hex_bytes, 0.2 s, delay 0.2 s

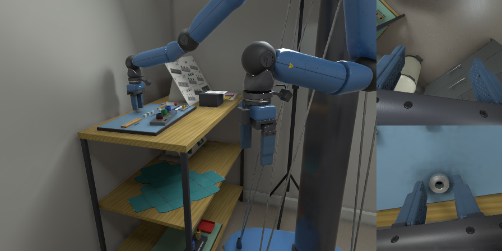R -276 295 1296, 0 100 0, -38 0 -93, 40. L 155 260 588, 0 100 0, 24 0 -97, 94. Base. Camera 1200, -1 30 95, 100 5 0

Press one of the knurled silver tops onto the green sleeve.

803801819800800800940800800800800800800000800800800
